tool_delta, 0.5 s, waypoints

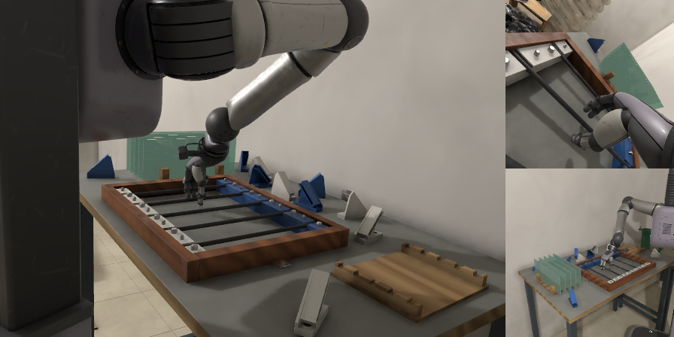R -107 282 932, 1 100 1, -50 0 87, 38, tips 12 14 104, 20 65 106, 5 64 106, -8 34 55. Base. Camera 1113, 2 22 98, 100 -7 0

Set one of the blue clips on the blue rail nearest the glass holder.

R445483454494509529499t500500500i500500500m500500500r500500500 B500500500
